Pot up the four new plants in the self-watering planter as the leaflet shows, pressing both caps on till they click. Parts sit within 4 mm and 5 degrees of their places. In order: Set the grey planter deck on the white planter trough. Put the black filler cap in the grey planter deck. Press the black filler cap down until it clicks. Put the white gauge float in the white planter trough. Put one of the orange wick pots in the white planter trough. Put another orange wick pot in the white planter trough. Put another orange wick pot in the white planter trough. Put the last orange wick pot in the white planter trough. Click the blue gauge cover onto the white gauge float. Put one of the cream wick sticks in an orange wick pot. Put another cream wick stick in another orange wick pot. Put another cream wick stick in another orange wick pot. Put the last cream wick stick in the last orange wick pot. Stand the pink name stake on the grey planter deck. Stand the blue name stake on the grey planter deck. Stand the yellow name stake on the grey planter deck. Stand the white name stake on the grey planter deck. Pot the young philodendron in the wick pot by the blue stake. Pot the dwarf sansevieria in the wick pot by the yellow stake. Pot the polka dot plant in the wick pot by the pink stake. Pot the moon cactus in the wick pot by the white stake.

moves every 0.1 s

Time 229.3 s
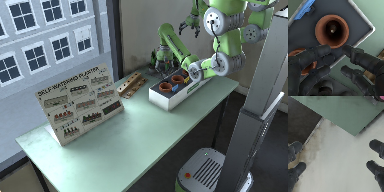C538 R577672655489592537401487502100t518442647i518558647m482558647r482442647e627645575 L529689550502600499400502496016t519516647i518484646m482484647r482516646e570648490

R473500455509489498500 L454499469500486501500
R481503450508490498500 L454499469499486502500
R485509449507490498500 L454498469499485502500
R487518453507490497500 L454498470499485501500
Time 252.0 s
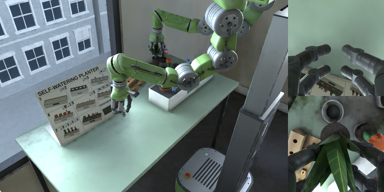C538 R522688608499600501600501495025t519483646i518524646m482505643r482495643e593627574 L477686461500600500456500410016t519516647i518484646m482484647r482516646e550645472

R513487450499511499500
R518487451499511499500
R523487453499511499500
R528487456499512499500
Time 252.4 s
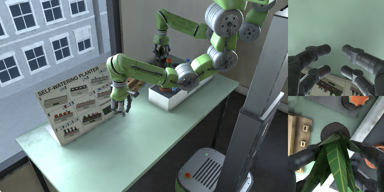C538 R529682587499600501598501479025t519483646i518524646m482505643r482495643e603631563 L477686461500600500456500410016t519516647i518484646m482484647r482516646e550645472

R533487459499512499500
R537488463499511499500
R539490465499511499500
R537496469499510499500
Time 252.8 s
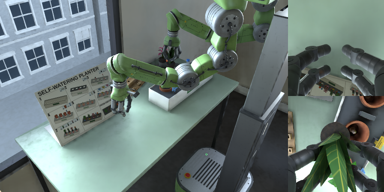C538 R544677570498600501592502462025t519483646i518524646m482505643r482495643e618634555 L477686461500600500456500410016t519516647i518484646m482484647r482516646e550645472

R531503474499508498500
R520509484500505498500
R510512493500503499500
R504508498499501499500
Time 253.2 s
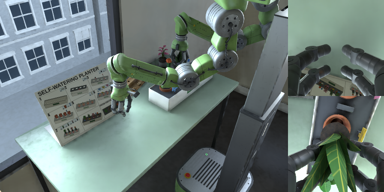C538 R553679563499600501589501454025t519483646i518524646m482505643r482495643e627638552 L477686461500600500456500410016t519516647i518484646m482484647r482516646e550645472

hold
R502500500
hold
hold
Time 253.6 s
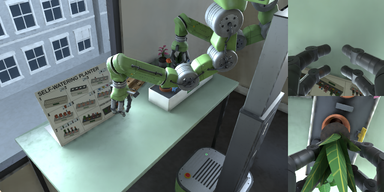C538 R553680563500600500589500454025t519483646i518524646m482505643r482495643e627638552 L477686461500600500456500410016t519516647i518484646m482484647r482516646e550645472

hold
R501502499501500501500
R501507498501500502500
R502515498
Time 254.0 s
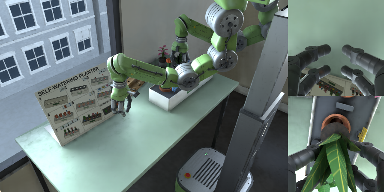C538 R553682562498600501589502454025t519483646i518524646m482505643r482495643e628639552 L477686461500600500456500410016t519516647i518484646m482484647r482516646e550645472

R502523500
R502527501
R501528500
R501524500e503516500
